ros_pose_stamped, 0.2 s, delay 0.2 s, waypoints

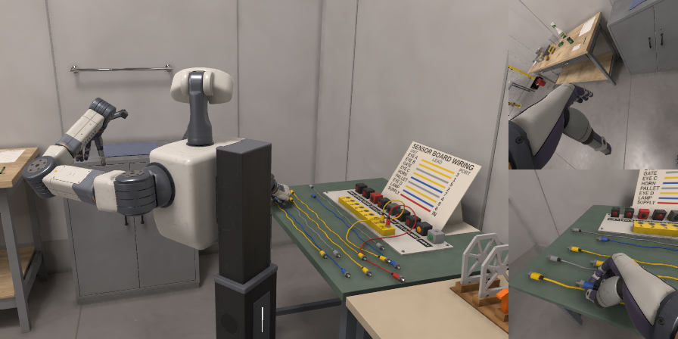R 216 -661 13, 48 -38 -79, -62 -79 0, 2, tips 17 34 123, 16 59 124, 7 44 66, -9 40 59, -21 40 53. L 601 -8 279, 0 0 -100, -100 0 0, 96, tips 15 12 123, 21 -106 124, 4 -106 125, -13 -107 122, -28 -104 102. Base. Camera -799 889 710, 57 -77 -29, -80 -59 0
right_pose: {position: {x: 0.2165, y: -0.6613, z: 0.0131}, orientation: {x: 0.894, y: -0.308, z: 0.308, w: 0.108}}
right_gripper: {position: 0.0022}
right_thumb: {thumb_x: 0.0166, thumb_y: 0.0341, thumb_z: 0.1234}
right_index: {index_x: 0.0158, index_y: 0.0588, index_z: 0.1245}
right_middle: {middle_x: 0.0067, middle_y: 0.0438, middle_z: 0.0661}
right_ring: {ring_x: -0.0095, ring_y: 0.0397, ring_z: 0.0586}
right_little: {little_x: -0.0213, little_y: 0.0401, little_z: 0.0530}
left_pose: {position: {x: 0.6007, y: -0.0082, z: 0.2787}, orientation: {x: 0.708, y: -0.707, z: 0.000, w: 0.000}}
left_gripper: {position: 0.0960}
left_thumb: {thumb_x: 0.0150, thumb_y: 0.0120, thumb_z: 0.1231}
left_index: {index_x: 0.0211, index_y: -0.1056, index_z: 0.1242}
left_middle: {middle_x: 0.0040, middle_y: -0.1062, middle_z: 0.1253}
left_ring: {ring_x: -0.0126, ring_y: -0.1069, ring_z: 0.1215}
left_little: {little_x: -0.0282, little_y: -0.1044, little_z: 0.1022}
base: {forward: 0.0000, left: 0.0000, turn_left: 0.000}

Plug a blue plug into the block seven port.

right_pose: {position: {x: 0.2143, y: -0.6626, z: 0.0247}, orientation: {x: 0.895, y: -0.307, z: 0.306, w: 0.108}}
right_gripper: {position: 0.0000}
right_thumb: {thumb_x: 0.0166, thumb_y: 0.0482, thumb_z: 0.1187}
right_index: {index_x: 0.0178, index_y: 0.0457, index_z: 0.1198}
right_middle: {middle_x: 0.0068, middle_y: 0.0448, middle_z: 0.0630}
right_ring: {ring_x: -0.0095, ring_y: 0.0407, ring_z: 0.0568}
right_little: {little_x: -0.0212, little_y: 0.0408, little_z: 0.0513}
left_pose: {position: {x: 0.6007, y: -0.0086, z: 0.2787}, orientation: {x: 0.708, y: -0.707, z: 0.000, w: 0.000}}
base: {forward: -0.0001, left: 0.0001, turn_left: 0.000}
